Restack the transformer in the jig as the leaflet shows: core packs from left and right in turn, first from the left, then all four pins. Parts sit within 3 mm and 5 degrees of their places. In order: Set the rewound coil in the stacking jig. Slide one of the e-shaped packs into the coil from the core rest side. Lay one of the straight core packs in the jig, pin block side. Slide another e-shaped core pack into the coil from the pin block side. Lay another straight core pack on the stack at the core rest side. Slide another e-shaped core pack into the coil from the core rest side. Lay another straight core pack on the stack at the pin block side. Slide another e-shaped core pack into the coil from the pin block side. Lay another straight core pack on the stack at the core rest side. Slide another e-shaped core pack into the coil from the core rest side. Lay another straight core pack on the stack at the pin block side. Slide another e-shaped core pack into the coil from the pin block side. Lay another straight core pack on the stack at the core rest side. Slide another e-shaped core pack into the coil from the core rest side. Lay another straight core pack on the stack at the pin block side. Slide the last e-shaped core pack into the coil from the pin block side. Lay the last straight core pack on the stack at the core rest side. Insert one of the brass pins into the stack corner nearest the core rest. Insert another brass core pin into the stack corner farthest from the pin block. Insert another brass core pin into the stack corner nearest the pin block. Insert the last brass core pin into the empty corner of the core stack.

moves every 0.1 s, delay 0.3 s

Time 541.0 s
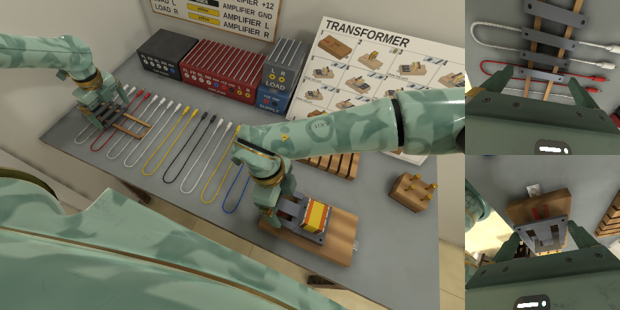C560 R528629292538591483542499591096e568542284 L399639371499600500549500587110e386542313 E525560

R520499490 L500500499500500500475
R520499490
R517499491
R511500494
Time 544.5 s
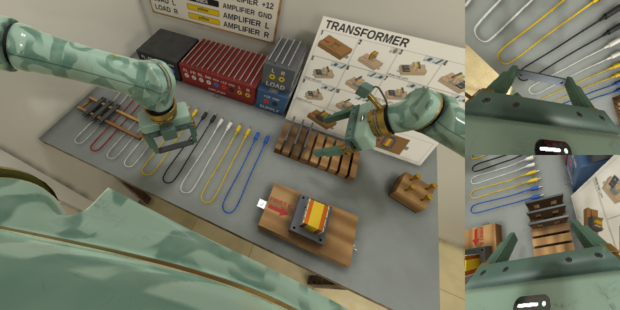C560 R556622339438574528541500591110e608563255 L461626332499600500597501525095e396540323 E525560

L544492471500534499500
L544492471499533500500
R499500499 L544492472499533500500
R499500499 L544492471500534499500
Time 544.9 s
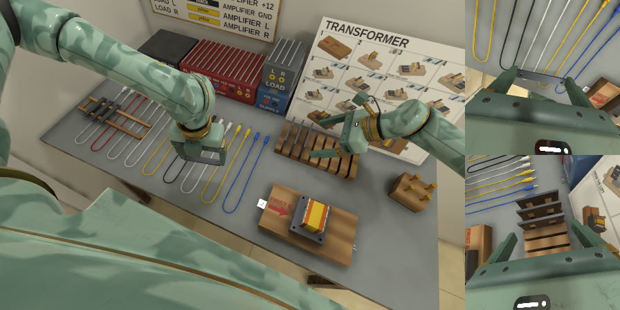C560 R556629341435570529541500591110e604568256 L480624319499600500597501474095e416540334 E525560

L543492471500534499500
L543492471500533499500
L544492470499533500500
L544492470500533500500
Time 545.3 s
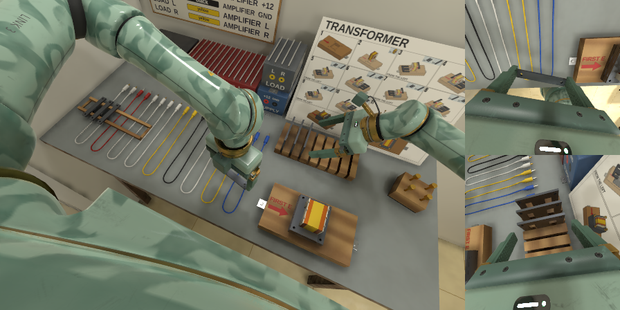C560 R556629341435570529541501591110e604568256 L502620305499600500566501425095e447540338 E525560

L544492471500533499500
L543492471499533499500
L543492471499533499500
L544494472500531499500
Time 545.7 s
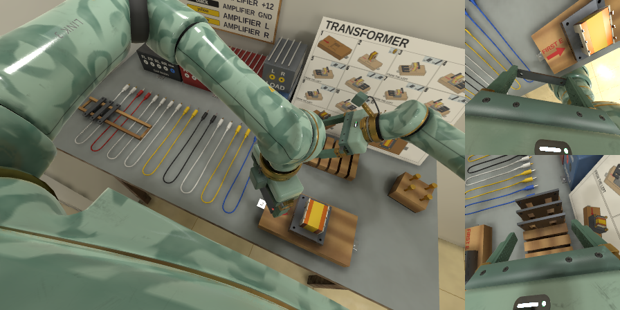C560 R555629341435570529541501591110e604568256 L519617294499600500527501404095e465540335 E525560

L545497473500526499500
L544500477500520499500
L538509486500513499500
L528519497500506499500
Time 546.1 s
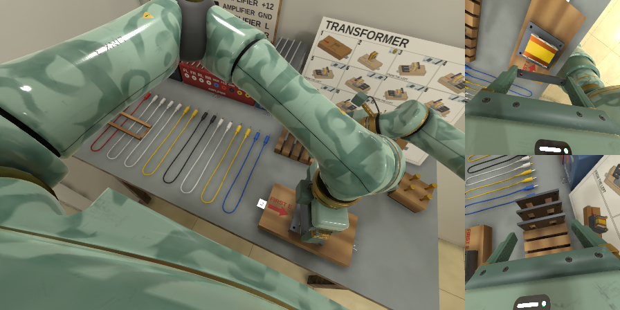C560 R555629341435570529541501591110e604568256 L538615281499600500478500402095e485542326 E525560

L515527509500502499500
L503531516
L496527515
L495520510
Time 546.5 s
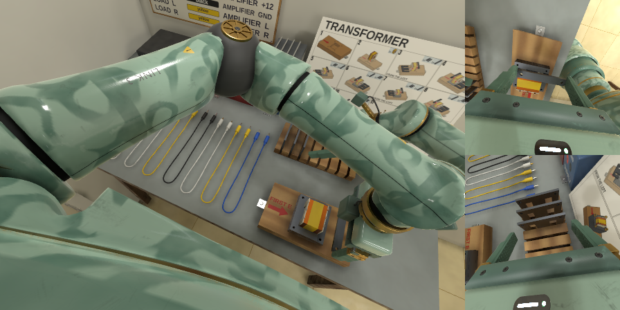C560 R555629341435570529541501591110e604568256 L555618275499600500457499410095e497549315 E525560

L496511505
L498505502
hold
hold
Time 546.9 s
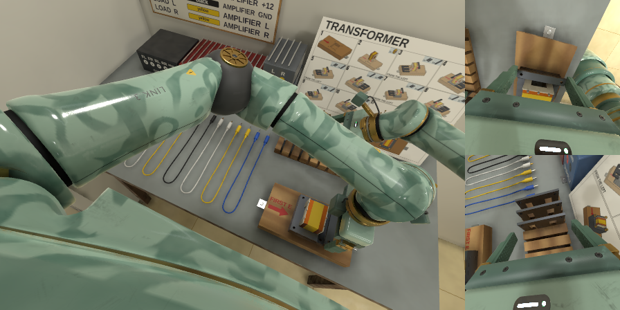C560 R555629341435570529541501591110e604568256 L555630280499600500457499410095e495557314 E525560

hold
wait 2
R497503501 L499501500
R495507502 L498502500
R493511503 L496502501
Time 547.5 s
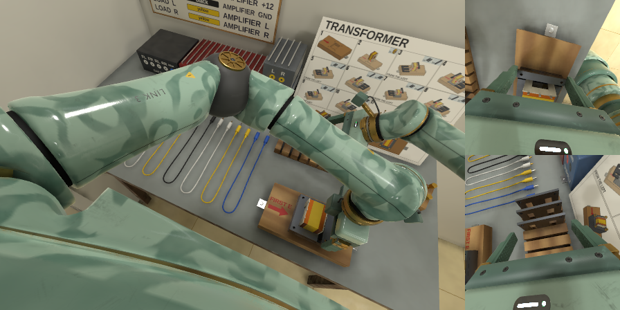C560 R555629341435570529541501591110e604568256 L554631281499600500457499410095e494558315 E525560

R492512503 L496502501
R493509502 L497502501
R497505501 L498501500
hold
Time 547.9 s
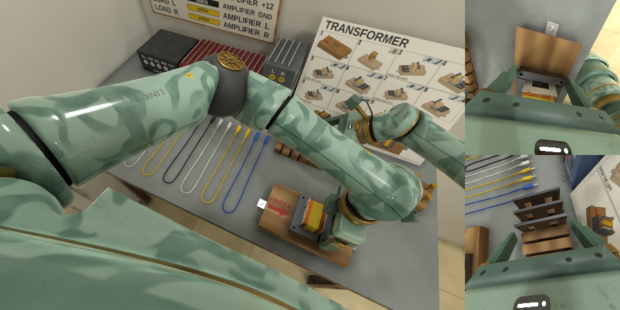C560 R553633342435570529541501591110e600571258 L553632281499600500457500410095e493558315 E525560

hold
R500499500500500499475
hold
hold
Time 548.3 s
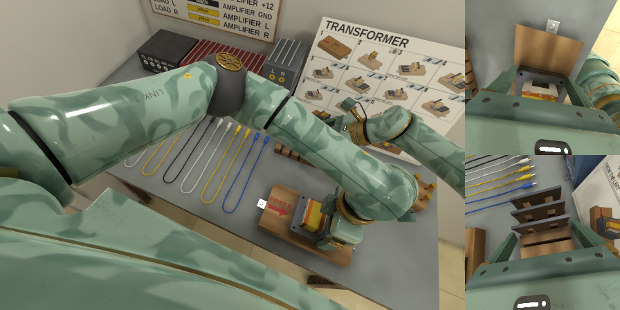C560 R552635343435570529541501591110e599571259 L553633281499600500457500410095e493558315 E525560

hold
hold
hold
L500500500500500500515
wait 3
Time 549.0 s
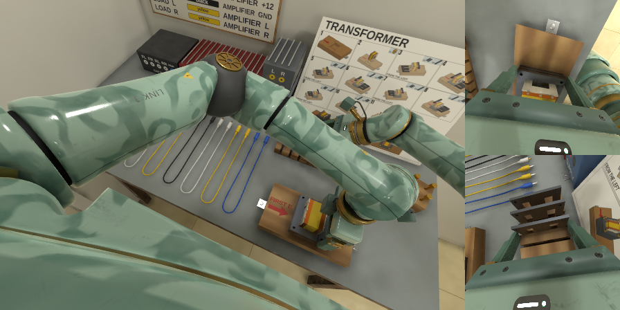C560 R552635343436571529541500591095e599571259 L553633281499600500457500410095e493558315 E525560

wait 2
R499496500 L497494500
R499491500 L494489503501499500500
R500481500 L484485509501496500500
R500472499500501501500 L474482514500492501500
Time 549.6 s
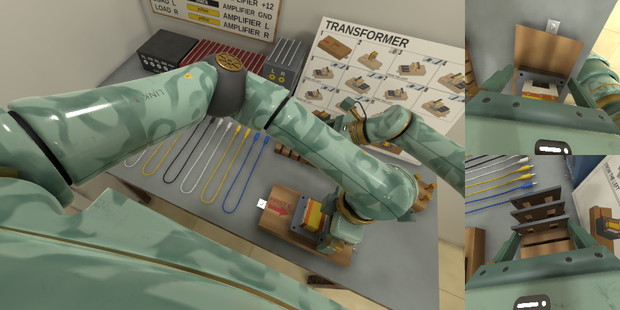C560 R552635343436571529541500591095e599571259 L553633281499600500457499410110e492558316 E525560

R499463499497504502500 L463485521501486502500
R499457497493508504500 L455489526502481503500
R500455493487514507500 L452492527502477503500
R501455487481520509500 L451494528503474503500
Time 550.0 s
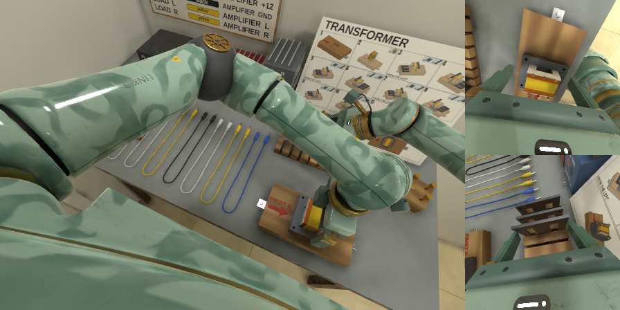C560 R552626343436571530543501590095e604565257 L544626286499600501465500406110e484551324 E525560

R502458481477526511500 L450495528503473503500
R503462475474529513500 L450496528503473503500
R503468469472530514500 L450497528504473503500
R503474465471531514500 L451497528504474503500
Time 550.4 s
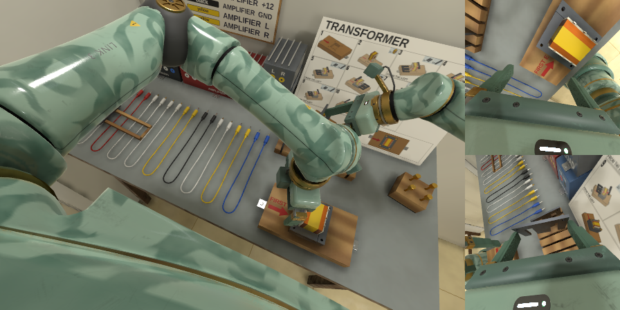C560 R552609340436571529559521578095e610558255 L527623296495600503495503400110e471546332 E525560

R504480461471531514500 L450497528504474503500
R504486458472530514500 L450498528505473503500
R504492456471531514500 L450498529506473503500
R505497456471531514500 L451499528506474502500
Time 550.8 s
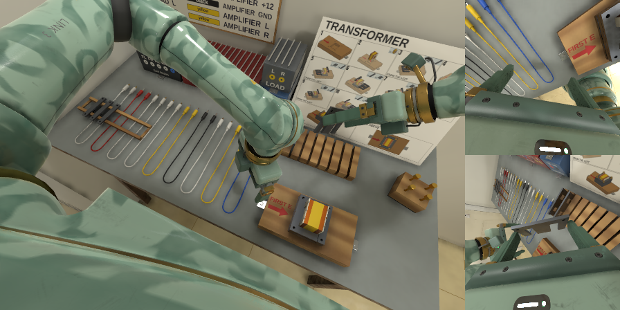C560 R554595327436571530577557529095e620549244 L505621309491599506534508406110e451540337 E525560

R505503456472530514500 L450499528506474502500
R504509456472530513500 L450499528506473502500
R504515458471531513500 L450499529507473502500
R505520461471531514500 L451499529507474501500
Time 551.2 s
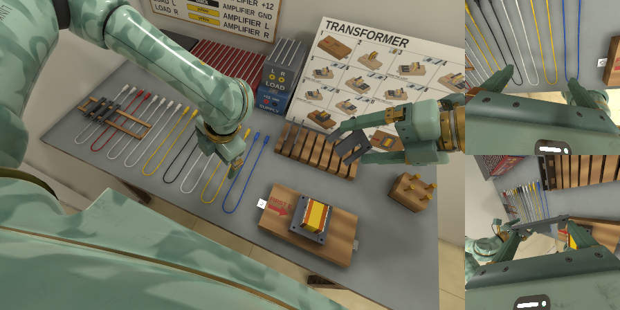C560 R556591309436570530562571467095e626546227 L484621321485599508567516428110e430536337 E525560

R505525464471530514500 L450500529507474501500e454505478
R504530468472530513500 L450500529508474501500e460506477
R502536474473529512500 L450500529509474501500e464505476
R502539480474527512500 L450500529509474501500e468504476
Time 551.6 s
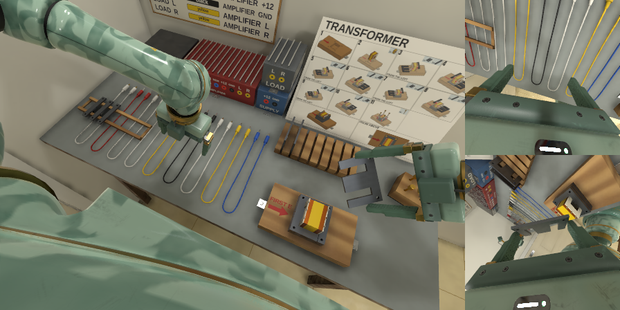C560 R559598289435570530515551415095e629547207 L460620335480597511591523466110e404535328 E525560

R501539487479522510500 L450501528509475501500e474503478
R499538493485516506500 L451501528509475500500e477501479
R498530497492509503500 L451501529509475500500
R497520500497504501500 L451501529510475500500
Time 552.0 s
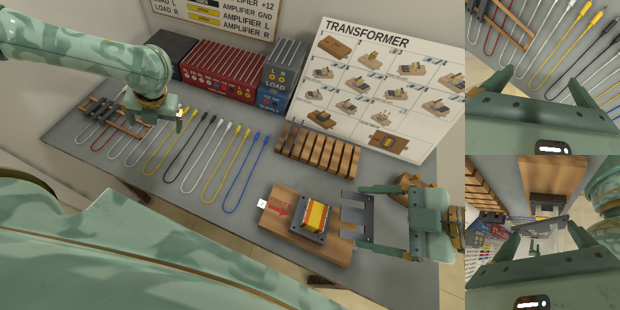C560 R560612280435570530474517405095e628549202 L441620346475596513597525501110e393536320 E525560

R498511501 L450502528510475500500
R499504500 L450503528510475499500
R499501500500500500500 L451503529511476499500
L452503528511476499500
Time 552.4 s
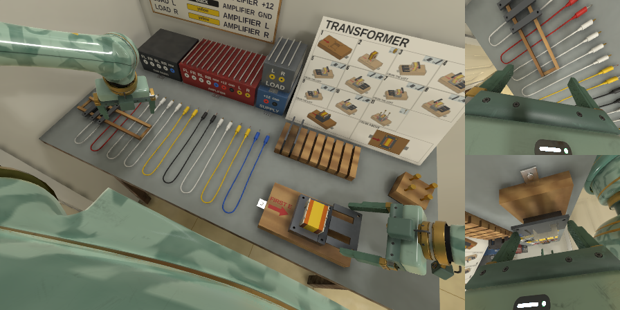C560 R559625278435570530458500409095e627555204 L420621358470594516589522540110e384537312 E525560

R500499500 L452505528511478499500
L453508528510480499500
L459513524508485499500
L467517519505491500500
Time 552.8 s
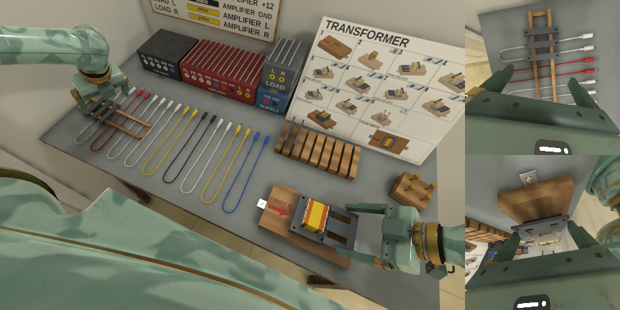C560 R558627278435570530458500409095e627556205 L396623372465592518565510575110e381539308 E525560

L479518513503496500500
L490517507
L496512502
L499506500
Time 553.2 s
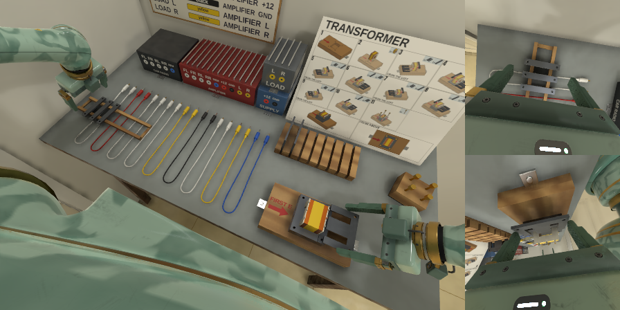C560 R559627278435570530458500409095e627555205 L381628380462591519550502587110e383540311 E525560

L500502500
hold
hold
hold
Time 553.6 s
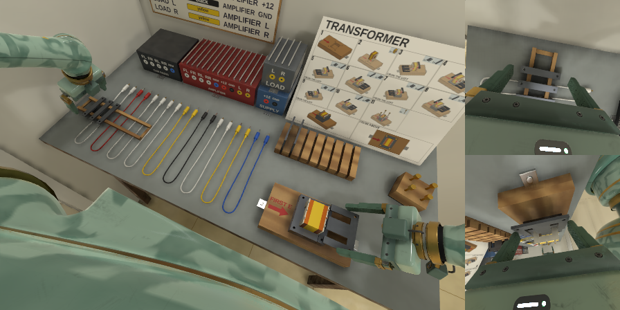C560 R559627278435570530458500409095e627555205 L378633382462590520549501587110e386542313 E525560

hold
L499502500
R499500500 L498506500
R497501501 L497510500
R495502501 L496512501500499500500
R493502502501500501500 L496512501
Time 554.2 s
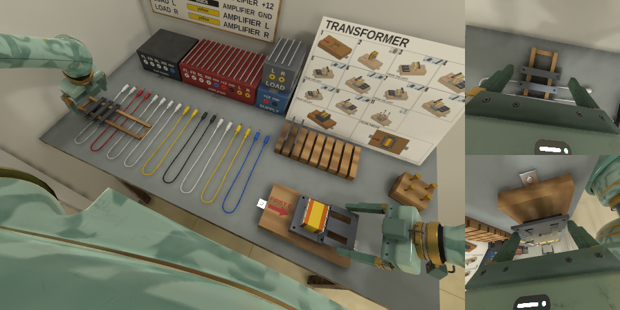C560 R558627278435570530458500409095e627556205 L377635383462590520549501587110e386543314 E525560

R489501504 L497510501
R484499507 L498506500
R480499509 L499503500
R480499509
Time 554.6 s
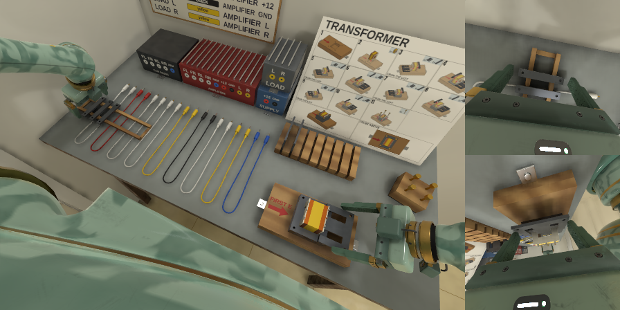C560 R555628280435569531458501409095e627557207 L376640383462590520548501588110e389545316 E525560

R483500507e497504518 L500500500500500500475
R489500504e497502513
R494499502500500500500
hold
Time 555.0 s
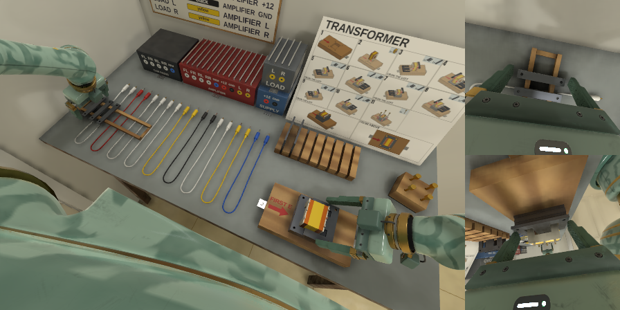C560 R548628283435569531458501409095e626560213 L376641383462590520548501588108e389546316 E525560

hold
hold
R500500500500500500515
hold
hold
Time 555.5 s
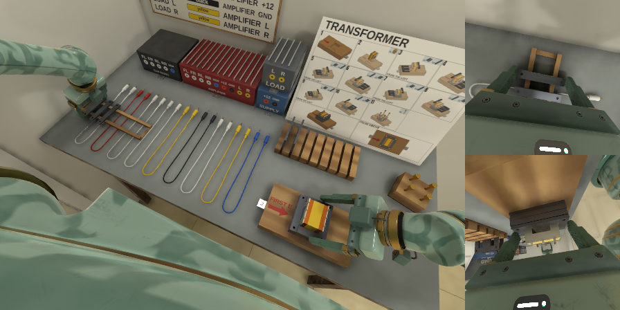C560 R545628284435569530458500409095e625561216 L376641383462590520548501588095e389546316 E525560

hold
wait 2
R502494499501499499500 L501495499
R504487499503496499500 L503490498
R504476501509491497500 L510483494
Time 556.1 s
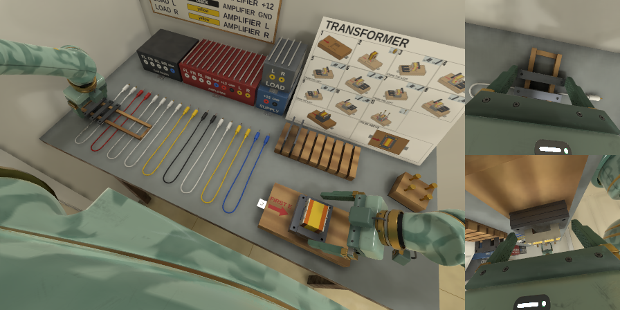C560 R545628284435570530458500409110e625561216 L376641383462590520548501588095e389546317 E525560

R504467504516485495500 L519478488
R503465510524478493500 L529478481499501500500
R501467516528473492500 L538480476498502500500
R501473523531471491500 L544484474496507499500
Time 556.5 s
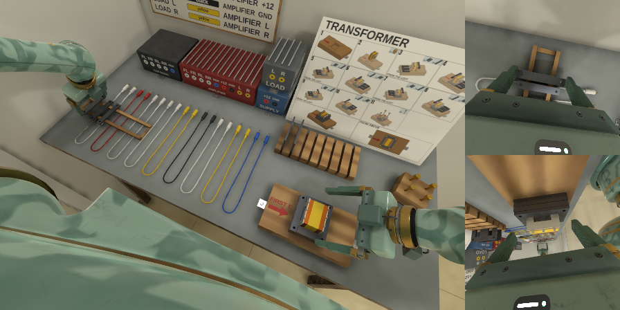C560 R547621284434569531467511406110e626558215 L379636381462590520548501588095e387544314 E525560

R501480527533471490500 L546488473493514499500
R502487531533472490500 L547490472489521498500
R502492533534473490500 L548492471487526497500
R502498534535473489500 L548493471486530497500
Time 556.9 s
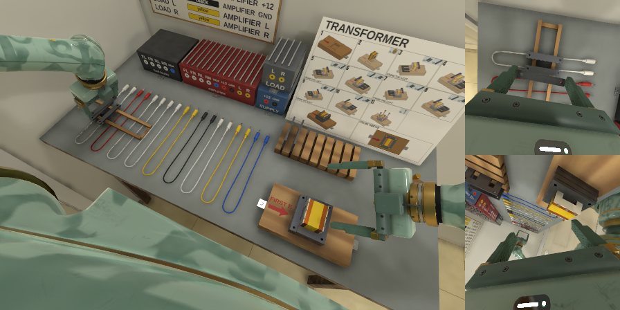C560 R548608292430564532509552415110e627553216 L396628371464591520555504583095e382540309 E525560

R503502534535474489500 L549494471486532497500e505496507
R503505534535475489500 L550494470487533496500e507495509
R503508534536476489500 L550494470489533495500
R503511533537476488500 L549496469490533495500
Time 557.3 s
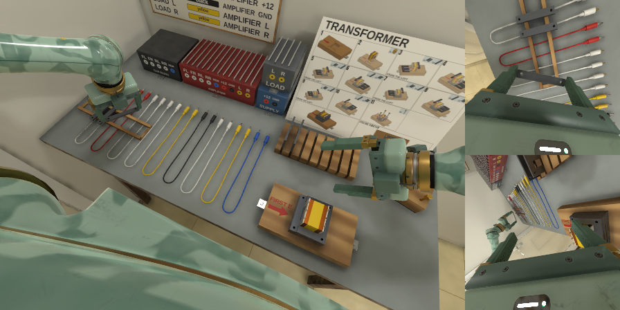C560 R549605307426558534546580462110e625557224 L416624359474595515584514553095e381540309 E525560

R503512532537477488500 L549496470490533494500
R503514531537478488500 L549496470491534493500
R502516531537478487500 L549496470492534493500
R502518530538479487500 L550497470494534492500e522499519
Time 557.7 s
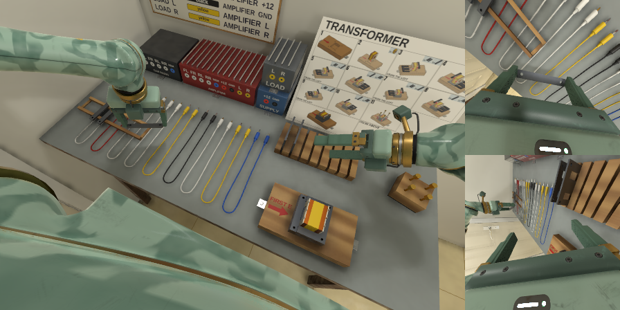C560 R550609322422551535561575526110e619565234 L438622347486599509599513505095e385538313 E525560

R502520528537480488500 L550497470495534492500
R502524524532484489500 L550497470496534491500
R500526520525488491500 L550497470497534490500
R498524514516493494500 L550498469498534490500
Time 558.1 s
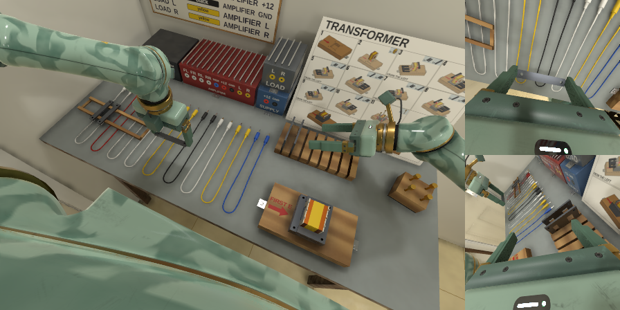C560 R550616335418545536553534577110e610574243 L459620334500600503589501455095e392538320 E525560

R497520508508497497500 L550498470499534490500
R498513503 L550498469500534489500e535506517
R499506501 L550498469502533488500
L550499470503533487500
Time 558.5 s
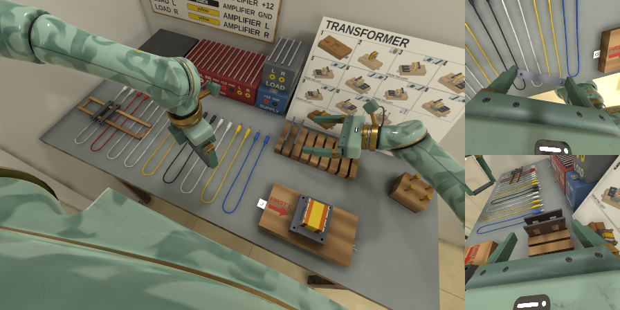C560 R550627343417541538542501591110e597581253 L483619320514599495549489414095e408541330 E525560

R499500500 L550500470503533487500
L549500470504532487500
L549501470505529487500
L549503470505524489500
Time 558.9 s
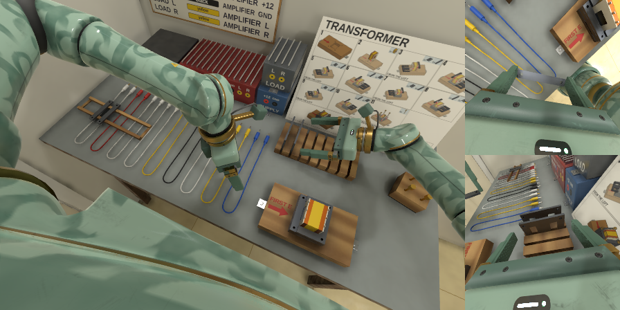C560 R549629344417541538542500591110e596581254 L502619309525596490506488401095e420544335 E525560

L548505471504519491500
L542511474502512494500
L535515479501506496500
L524516486
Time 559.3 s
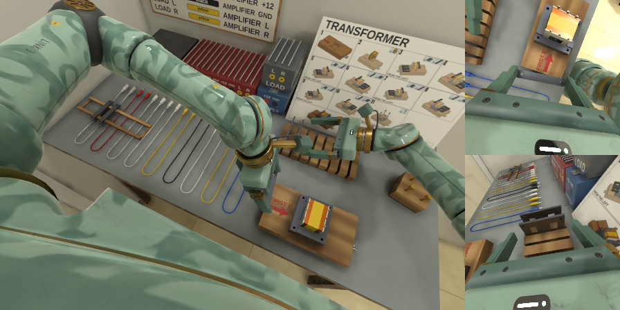C560 R549629344417542538542501591110e596581254 L525620295536592484463498407095e444552336 E525560

L514515491500501499500
L506511495
L502505498
hold
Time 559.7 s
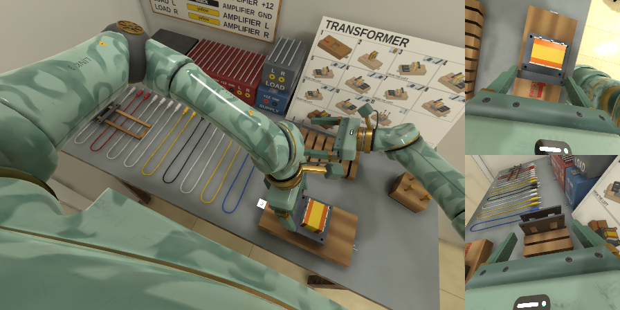C560 R549629344417542538542501591110e595581254 L536626289538591482458500409095e454558334 E525560

hold
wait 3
R497502501 L501501499
R494505502 L502503499
R491507504 L502503498
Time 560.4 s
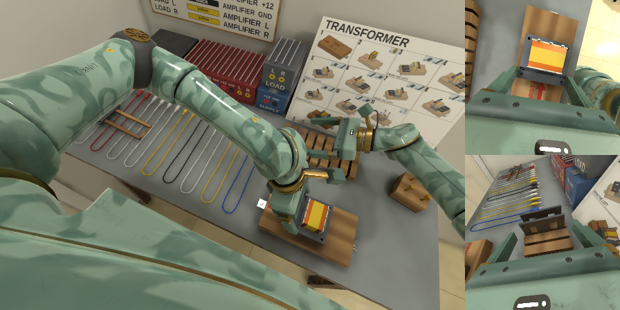C560 R549629344417542538542501591110e596581254 L537628288538591482457500410095e456560333 E525560

R491508504 L502503498
R492506503 L502502498
R495504502 L502501499
hold
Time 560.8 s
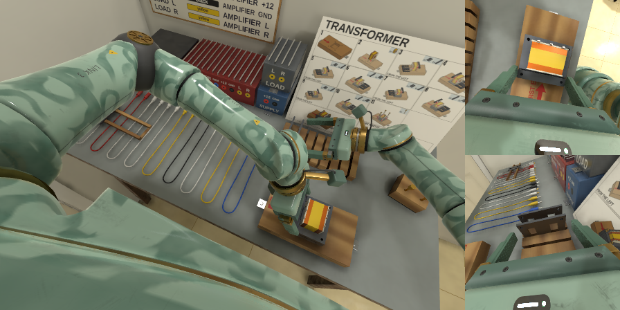C560 R546632345417541538542501591110e592582257 L538630288538591482457500410095e457561333 E525560

hold
R500500499500500500475
hold
hold
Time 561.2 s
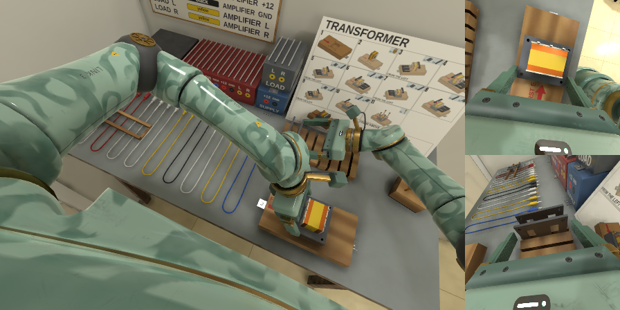C560 R545633346417541538542501591110e590582258 L538630288538591482457500410095e458561332 E525560

R500499500
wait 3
L500500499500500500515
hold
hold
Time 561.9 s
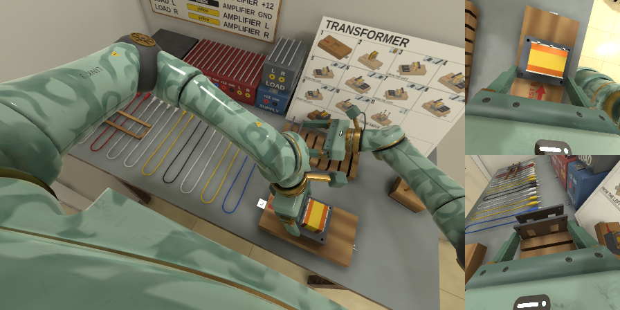C560 R545633346417542538542501591096e590582258 L538630288538591482457500410095e457561332 E525560

hold
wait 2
R500495499 L497495501
R500490499 L493489503500499500500
R500481499 L484485508499496501500
